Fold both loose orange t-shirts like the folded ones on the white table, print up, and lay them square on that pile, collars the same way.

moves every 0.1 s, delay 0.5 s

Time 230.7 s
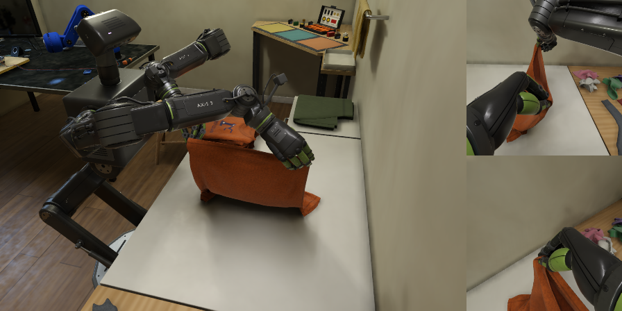C535 R545620429560576524540498408000t513540625i519551626m503551626r488544620l472549609e436585409 L467620449499574433400504505000t514457624i522449626m504448626r487453622l472451609e482583547

R500498502 L499499503
hold
hold
hold
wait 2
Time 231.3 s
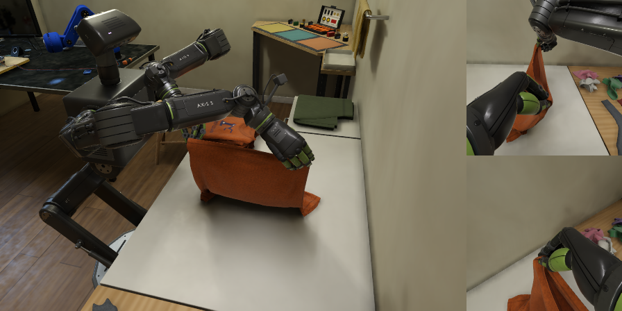C535 R545620429560576524540498408000t513540625i519551626m503551626r488544620l472549609e436585409 L467620449499574433400504505000t514457624i522449626m504448626r487453622l472451609e482583547

L499498502
R500498503500501500500
L500499503 B500498501
R500499504 L500499504 B500497501
R499499503 L500499504500501500500 B500496501
R499499504 L499499505 B499495501
R500498505 L500499506 B499494502
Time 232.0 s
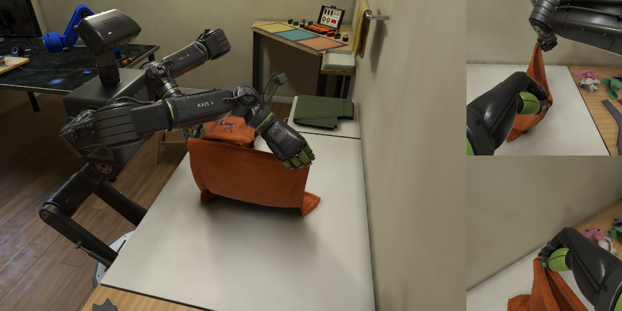C535 R545620429560576524539498408000t513540625i519551626m503551626r488544620l472549609e437585409 L467620450499574433400504505000t514457624i522449626m504448626r487453622l472451609e482583548

R500498506 L500499506 B499493503
R501498506500501500500 L501499507e500498507 B499492503
R501499506 L501499508500501500500 B499491503
R500499507 L500498509 B500491503
